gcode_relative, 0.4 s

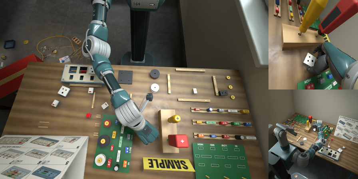R 710 70 45, 0 0 -100, 61 79 0, 39, tips 15 10 125, 15 83 126, 6 44 74, -10 40 66, -22 39 59. Base. Camera 719 0 667, -33 -1 -95, -6 100 1

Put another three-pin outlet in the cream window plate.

G91 G1 X1.2 Y-1.3 Z-6.3 A-0.1 B-0.4 C-0.5 S38.8
